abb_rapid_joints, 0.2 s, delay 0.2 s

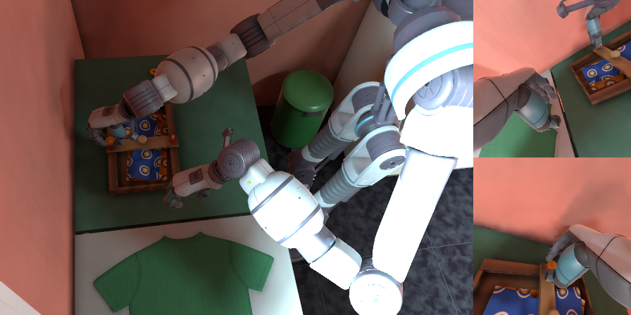R joints 40 15 -41 86 0 -81 59, 752 -78 77, 1 1 -100, 93 -36 0, 22, tips 25 35 152, 34 72 154, 10 82 154. L joints 25 43 -42 125 13 -83 58, 533 170 134, -1 0 -100, -100 -9 1, 43, tips 21 -27 153, 34 -90 154, 9 -90 154. Torso joints 560. Base. Camera 619 727 1349, -17 -48 -86, -98 16 11
T_ROB_R: MoveAbsJ [40.2,15.3,-40.8,85.7,-0.2,-80.7,59.0], vmax, fine, tool0;
T_ROB_R: g_MoveTo 22.3;
T_ROB_R: Set_thumb [24.6,34.6,151.9];
T_ROB_R: Set_index [33.9,72.2,153.5];
T_ROB_R: Set_middle [9.6,82.4,154.3];
T_ROB_L: MoveAbsJ [25.3,42.9,-42.1,124.7,12.6,-82.8,57.8], vmax, fine, tool0;
T_ROB_L: g_MoveTo 42.8;
T_ROB_L: Set_thumb [21.1,-26.5,153.3];
T_ROB_L: Set_index [33.8,-89.6,154.3];
T_ROB_L: Set_middle [8.7,-89.9,154.1];
Set_torso [560.4];
Set_base [0.0,0.0,0.0];

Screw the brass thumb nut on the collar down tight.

T_ROB_R: MoveAbsJ [40.2,15.4,-40.9,85.6,0.1,-80.7,58.6], vmax, fine, tool0;
T_ROB_R: g_MoveTo 42.2;
T_ROB_R: Set_thumb [20.9,27.2,153.3];
T_ROB_R: Set_index [33.4,90.0,154.2];
T_ROB_R: Set_middle [9.1,88.7,154.6];
T_ROB_L: MoveAbsJ [25.3,42.9,-42.1,124.7,12.6,-82.8,57.7], vmax, fine, tool0;
T_ROB_L: g_MoveTo 43.4;
T_ROB_L: Set_thumb [21.1,-26.3,153.3];
T_ROB_L: Set_middle [8.6,-89.9,154.0];
Set_base [0.0,0.1,0.0];
